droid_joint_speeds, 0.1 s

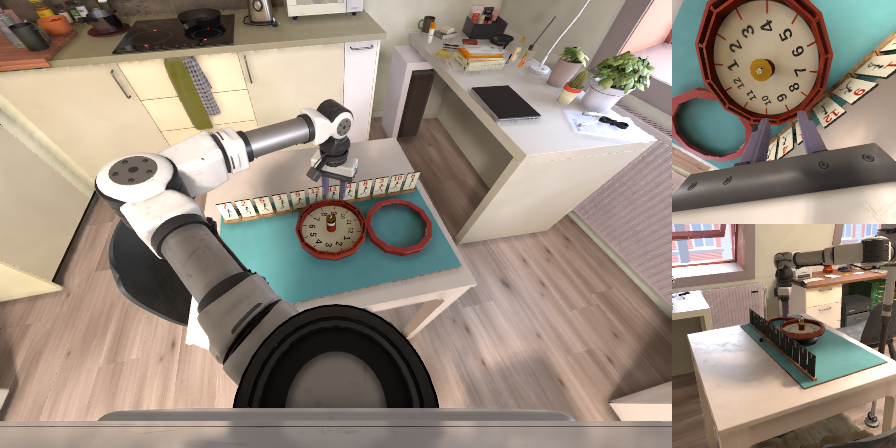R joints -53 97 95 106 84 83 148, 731 4 893, 0 0 -100, 34 94 0, 38. Torso joints 632. Base. Head 0 54. Camera 243 0 1413, 59 0 -81, 0 -100 0

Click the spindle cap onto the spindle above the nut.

[0.65, -0.11, 0.11, -1.16, -0.04, 0.03, -0.45, 0.72, 0.000, 0.000, 0.000, 0.00, 0.00, 0.00]
